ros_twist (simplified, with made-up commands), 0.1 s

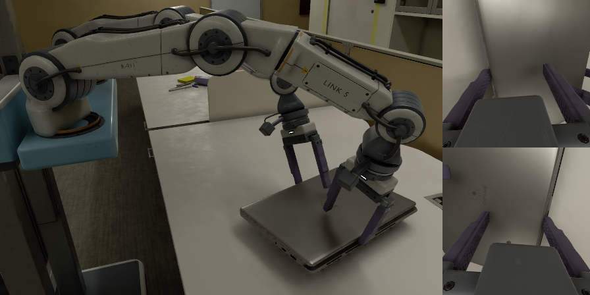R 773 -431 818, -8 25 -96, 29 -92 -26, 80. L 784 -278 815, 13 -42 -90, 27 -86 44, 80. Camera 409 -894 1246, 23 87 -43, 96 -27 -4

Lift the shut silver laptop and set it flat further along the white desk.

right_twist: {linear: {x: -0.002, y: -0.013, z: -0.061}, angular: {x: -0.04, y: -0.03, z: -0.06}}
right_gripper: {position: 0.080}
left_twist: {linear: {x: -0.004, y: -0.009, z: -0.061}, angular: {x: 0.00, y: 0.00, z: -0.04}}
left_gripper: {position: 0.080}
